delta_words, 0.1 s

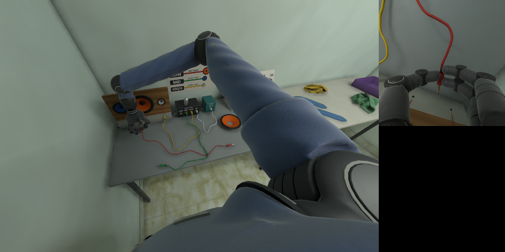R -337 680 573, -3 100 3, -80 0 -60, 4, tips 0 -16 159, 15 10 160, -15 11 161. Base. Head -25 48. Camera 763, 0 74 67, 100 0 0

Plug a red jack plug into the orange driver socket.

R right 14 down 13 away 26 tipaway 2 cw 9 tipleft 1 close 4t500516490i500488493m500485492 B500500500 E501500
